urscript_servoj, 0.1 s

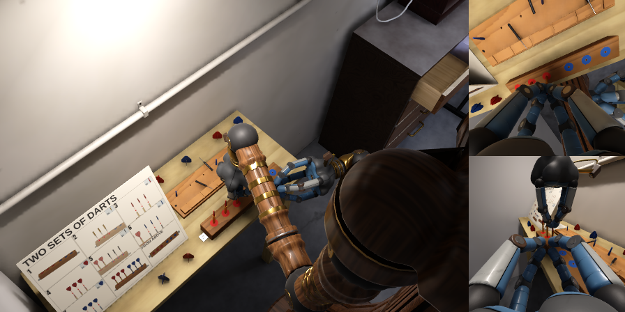R joints -53 -23 36 73 127 -62 5, 442 -77 110, 42 91 -2, 64 -31 -71, 15, tips 0 -17 179, 17 0 179, 0 17 179, -17 0 179. L joints -50 4 27 98 -2 -101 134, 519 35 124, 0 0 -100, 35 -94 0, 0, tips 0 8 180, 8 0 180, -1 -10 180, -10 0 179. Torso joints 711. Base. Camera 46 575 1431, 37 -40 -84, -70 -71 3
servoj([-0.9220, -0.4098, 0.6263, 1.2770, 2.2197, -1.0809, 0.0857]) # right
rq_move(236) # right
set_thumb([0.000, -0.017, 0.179]) # right
set_index([0.017, 0.000, 0.179]) # right
set_middle([0.000, 0.017, 0.179]) # right
set_ring([-0.017, 0.000, 0.179]) # right
servoj([-0.8781, 0.0718, 0.4683, 1.7078, -0.0344, -1.7714, 2.3329]) # left
rq_move(255) # left
set_thumb([0.000, 0.008, 0.180]) # left
set_index([0.008, 0.000, 0.180]) # left
set_middle([-0.001, -0.010, 0.180]) # left
set_ring([-0.010, 0.000, 0.179]) # left
set_torso([0.711])
set_base([0.000, 0.000, 0.0000])

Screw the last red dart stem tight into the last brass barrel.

servoj([-0.9221, -0.4106, 0.6261, 1.2791, 2.2195, -1.0798, 0.0871]) # right
rq_move(235) # right
set_index([0.018, 0.000, 0.179]) # right
servoj([-0.8508, 0.0671, 0.4391, 1.7044, -0.0314, -1.7648, 1.9167]) # left
set_thumb([-0.003, -0.004, 0.173]) # left
set_index([-0.006, -0.001, 0.172]) # left
set_middle([0.000, 0.009, 0.169]) # left
set_ring([0.007, 0.001, 0.170]) # left
set_base([0.000, 0.000, 0.0002])
